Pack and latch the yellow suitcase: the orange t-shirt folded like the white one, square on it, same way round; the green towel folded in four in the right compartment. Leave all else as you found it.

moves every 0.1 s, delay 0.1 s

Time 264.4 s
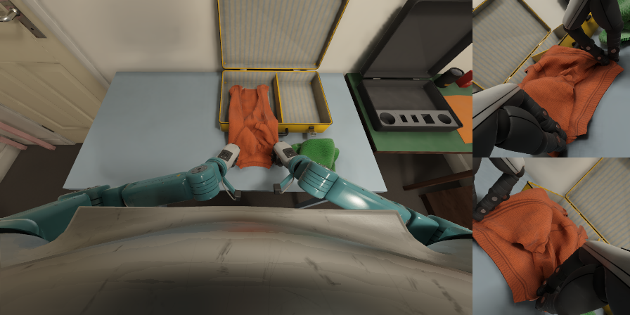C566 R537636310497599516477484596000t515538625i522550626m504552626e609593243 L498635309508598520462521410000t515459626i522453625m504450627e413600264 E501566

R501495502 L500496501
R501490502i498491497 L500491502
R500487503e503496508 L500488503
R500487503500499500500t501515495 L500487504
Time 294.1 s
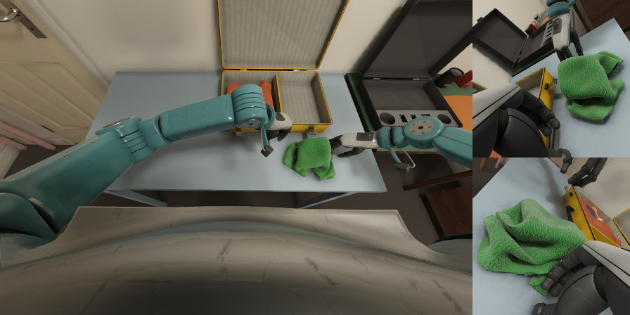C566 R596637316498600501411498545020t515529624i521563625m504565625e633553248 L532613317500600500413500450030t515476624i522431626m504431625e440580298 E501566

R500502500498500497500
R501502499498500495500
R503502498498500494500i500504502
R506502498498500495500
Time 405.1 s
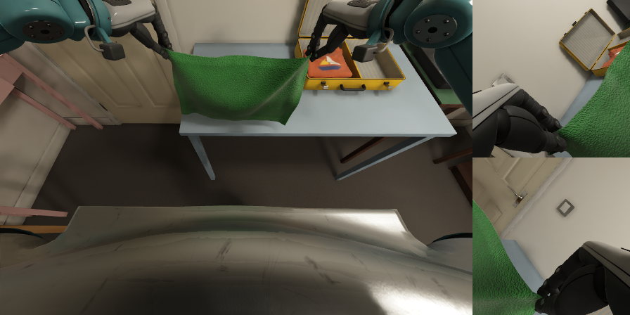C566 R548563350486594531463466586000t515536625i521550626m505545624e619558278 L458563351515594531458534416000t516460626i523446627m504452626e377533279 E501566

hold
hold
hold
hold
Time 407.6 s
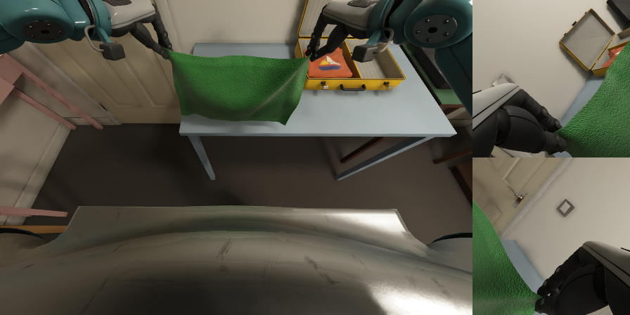C566 R548563350486594531463466586000t515536625i521550626m505545624e619558278 L458563351515594531458534416000t516460626i523446627m504452626e377533279 E501566

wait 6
R499501499 L499501499
R497502497499500499500 L497502497499500501500
R495504495497500499500 L495504495497500501500
R493505494497500499500 L493505494496500501500
R492506492496500498500 L491506493496500502500
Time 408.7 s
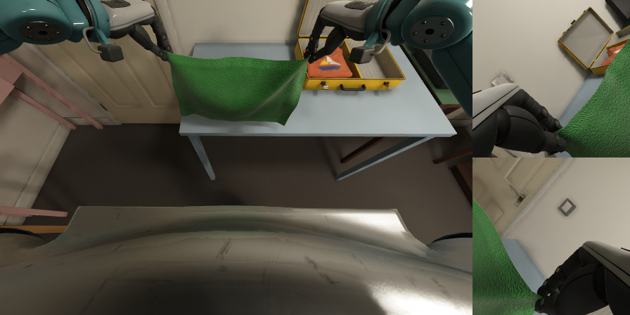C566 R546565348487595529463468587000t515536625i521550626m505545624e618558279 L456564349514595528458532415000t516460626i523447627m504452626e376533277 E501566

R491507491496499498500 L490507492496500502500
R491508491496499498500 L491509491496500502500
R491509492496500498500 L491509491496500502500
R490509492496500498500 L491509491496500502500
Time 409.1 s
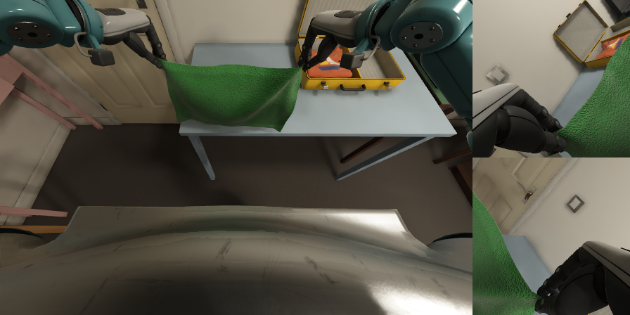C566 R543567345489596524461473588000t515536626i521550626m505545624e617558281 L453567346512596524457526414000t516460626i523447627m504452626e375533275 E501566

R490509492496500499500 L490509492496500502500
R491509491496500499500 L490509492496500502500
R490509492496500499500 L490509492497500501500
R490509492497500498500 L491509492497500501500
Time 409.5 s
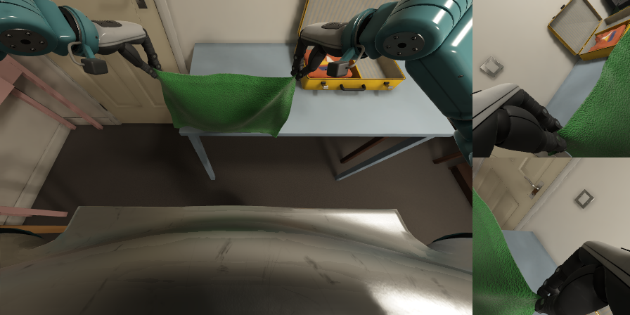C566 R539571341491598519461479590000t515536626i521550626m505545624e614560283 L449571343509598518456520412000t516460626i523447627m504452626e373533272 E501566

R490509492497500498500 L491510492497500502500
R491509492497500498500 L491510492497500502500
R491510492496500499500 L491510492497500501500
R491511492496499499500 L491510492497500501500
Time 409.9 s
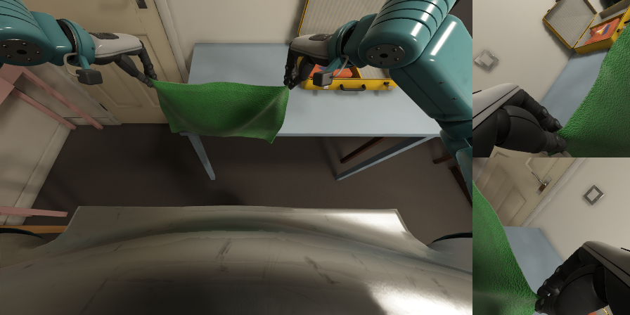C566 R535575338494599514460484591000t515536626i521550626m505545624e611561286 L445575339507599514456516412000t516460626i523447627m504452626e371534268 E501566

R492511493497500499500 L492511492497500502500
R493512493498500499500 L493512492497500501500
R493512492 L494512492498500501500
R494513492 L494513492
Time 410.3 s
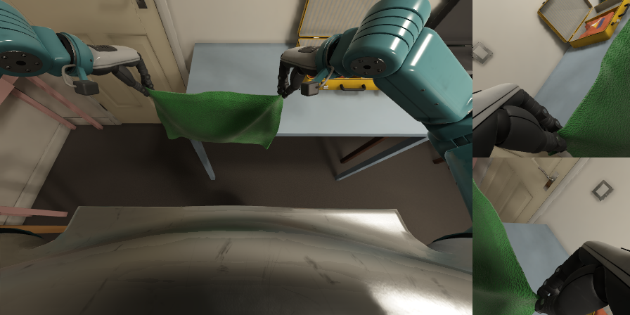C566 R532580334495599510460489591000t515536626i521550626m505545624e608564287 L441580336505599510456511411000t516460626i523447627m504452626e370535265 E501566

R495513492 L495513492
R496513492 L495513493
R496513492 L496513493
R496514493 L496514493
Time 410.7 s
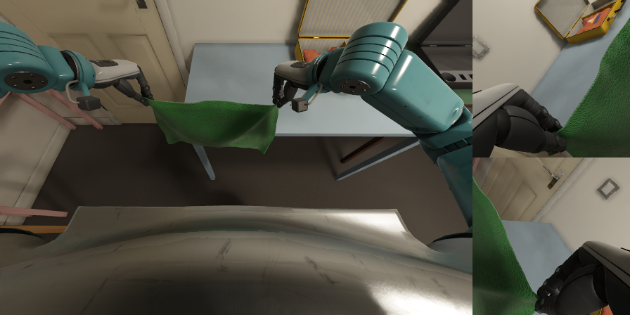C566 R530585331495599510460489591000t515536626i521550626m505545624e608567286 L439585332505599510456511411000t516460626i523447627m504452626e368537261 E501566

R496515494 L496514494
R496515496 L496515496
R497515498 L497515498
R498514499 L498514498
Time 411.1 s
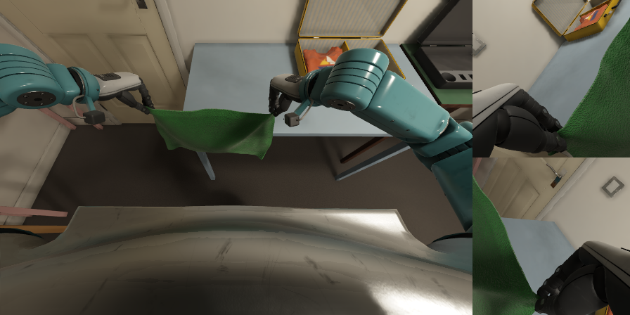C566 R528591329495599510460489591000t515536626i521550626m505545624e607570284 L437591330505599510456511411000t516460626i523447627m504452626e368538258 E501566

R499512499 L499512499
R499509499 L499510499
R500507499 L499507500
hold
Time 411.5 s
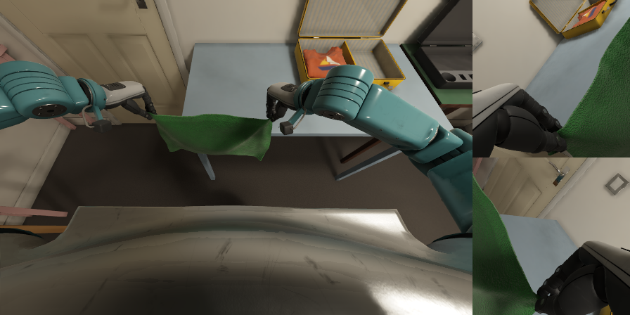C566 R527596328495599510460489591000t515536626i521550626m505545624e607573282 L437596329505599509456511411000t516460626i523447627m504452626e368539258 E501566

L500501500
hold
hold
hold
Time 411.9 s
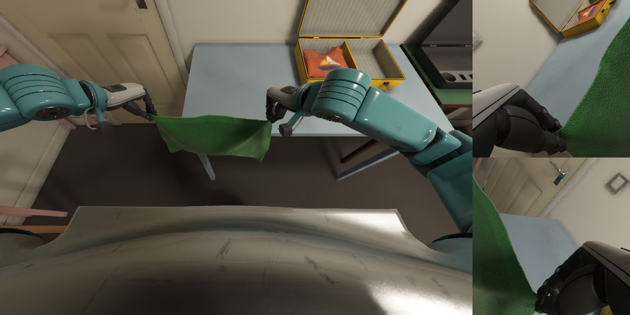C566 R527597328495599510460489591000t515536626i521550626m505545624e607573281 L437597330505599509456511411000t516460626i523447627m504452626e368539258 E501566

hold
hold
hold
hold
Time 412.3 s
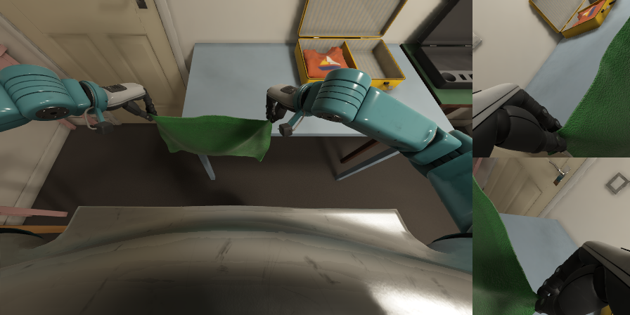C566 R527597328495599510460489591000t515536626i521550626m505545624e607573281 L437597329505599509456510411000t516460626i523447627m504452626e368539258 E501566

hold
hold
R500502503 L500502503
R500504506 L500504506
R500507510 L500506510
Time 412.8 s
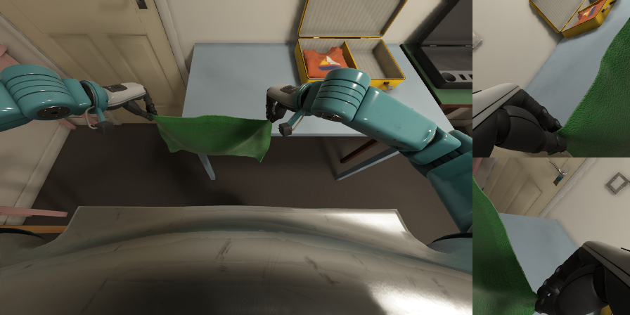C566 R527598329495599510460489591000t515536626i521550626m505545624e607573281 L437598330505599509456511411000t516460626i523447627m504452626e368539258 E501566

R500508513 L500508513
R500510516 L500510516
R500511518e497499504 L500511518e505501515
R500511519 L500511519
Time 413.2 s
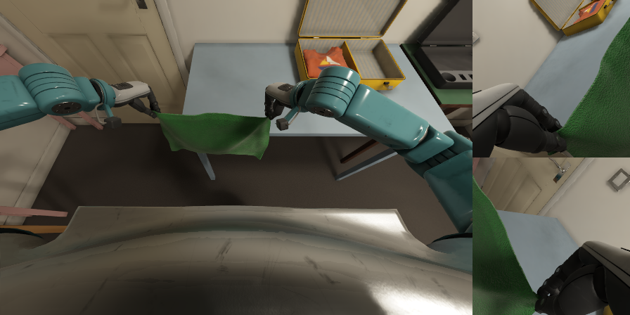C566 R527601335495599510460489591000t515536626i521550626m505545624e606574282 L437601336505599509456510411000t516460626i523447627m504452626e369541262 E501566

R500511519500500500500 L500510519
R500511519 L500511518
R501511519 L500511519
R500511519 L500511519
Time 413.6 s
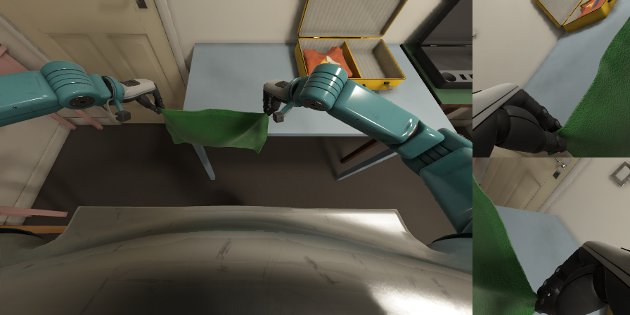C566 R528606343496599509460490591000t515536626i521550626m505545624e604574283 L437606344505599509456510411000t516460626i523447627m504452626e372542269 E501566

R500511519 L501511519
R500510519 L501511519
R501510519 L500510520
R501511519 L500510520
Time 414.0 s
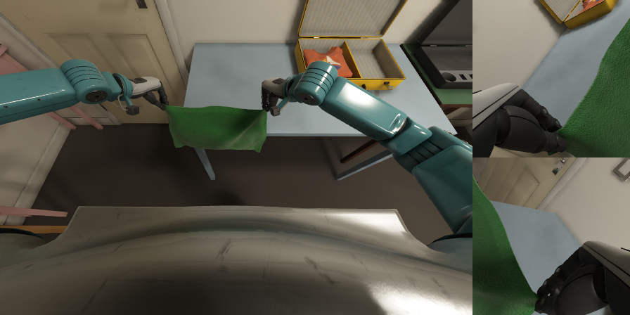C566 R528610351495599509460490591000t515536626i521550626m505545624e602575285 L437610352505599509456510411000t516460626i523447627m504452626e375544275 E501566

R500511519 L500511519
R500511519 L500511519
R500511519 L499511519
R500510520 L500510519
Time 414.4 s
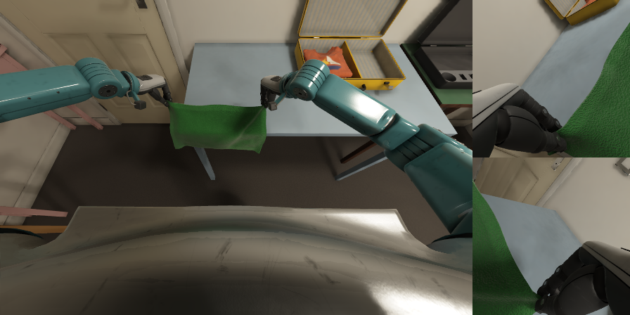C566 R528615359496599509460490591000t515536626i521550626m505545624e598576287 L437615360505599509456510411000t516460626i523447627m504452626e379546281 E501566

R500509520 L500510520e513501516
R500509520 L500509520
R501509520 L500508521
R500509520501500500500 L500508520501500500500
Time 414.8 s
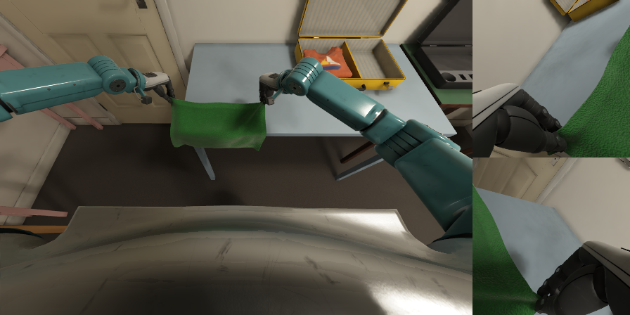C566 R528619367495599509460490591000t515536626i521550626m505545624e594576290 L437619368505599509456510411000t516460626i523447627m504452626e384547287 E501566

R500508520 L500508521502500499500
R500507520502500501500 L500508520
R500507520 L500507520
R501506519 L500506519501499500500
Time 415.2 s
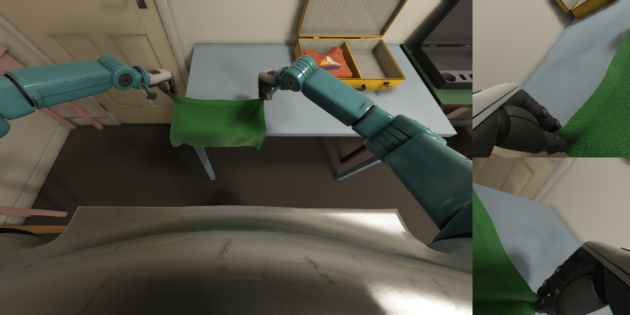C566 R528623375495599511460488591000t515536626i521550626m505545624e589576293 L437623377506599511456512411000t516460626i523447627m504452626e390549292 E501566

R500505517501500500500 L500505517502499499500
R500503513502500500500 L500504513
R500502508 L499502508
R501501504 L500500505
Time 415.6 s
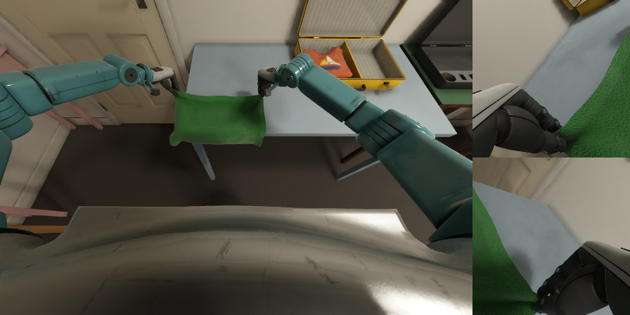C566 R528624382495599512460486591000t515536626i521550626m505545624e584575296 L438625383506599512457514411000t516460626i523447627m504452626e396552296 E501566

hold
hold
hold
R500500500
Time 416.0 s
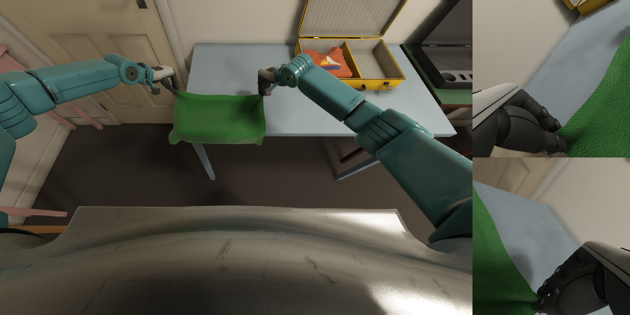C566 R528625382495599513460486591000t515536626i521550626m505545624e583575296 L437625384506599512457514411000t516460626i523447627m504452626e396553296 E501566

hold
hold
hold
hold
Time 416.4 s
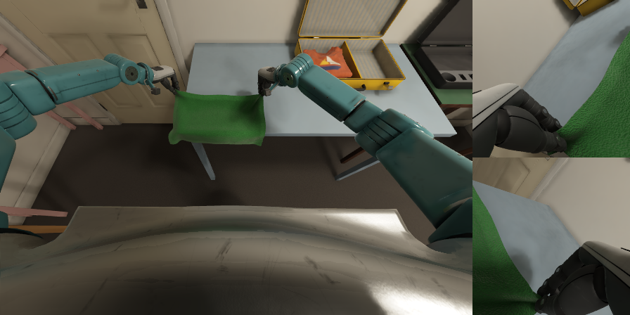C566 R528625382495599513460486591000t515536626i521550626m505545624e583575296 L437625384506599512457514411000t516460626i523447627m504452626e396553296 E501566

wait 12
R500500501 L500500501
R500500503501500501500 L500500502501500500500
R500500505 L500500504502500499500
R501500506502500501500 L500501506
R501500507502500501500 L500501507502500499500
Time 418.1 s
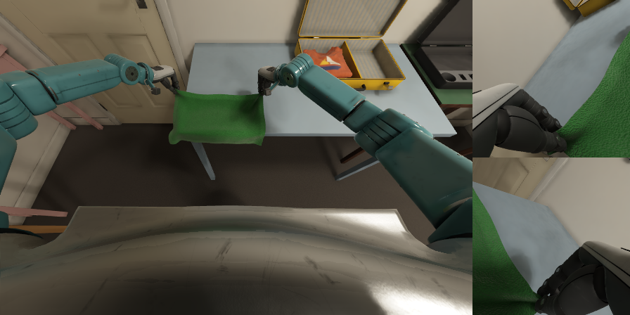C566 R528625384494599514460485590000t515536626i521550626m505545624e583575296 L437624385507599514457515411000t516460626i523447627m504452626e397553296 E501566

R501500507503500501500 L501500507503500499500
R501500508503500501500 L500499508503500499500
R500500508503500501500 L500500508503500499500
R501500508502500501500 L500501508502500499500
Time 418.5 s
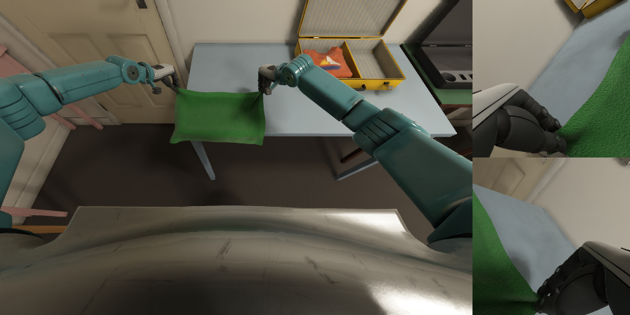C566 R529625387492598518460481590000t515536626i521550626m505545624e581575297 L438624389508598517457519412000t516460626i523447627m504452626e399555297 E501566

R500500507502500501500 L501500507502500499500
R501500505 L500500505
R500500503501500501500 L500500503
hold
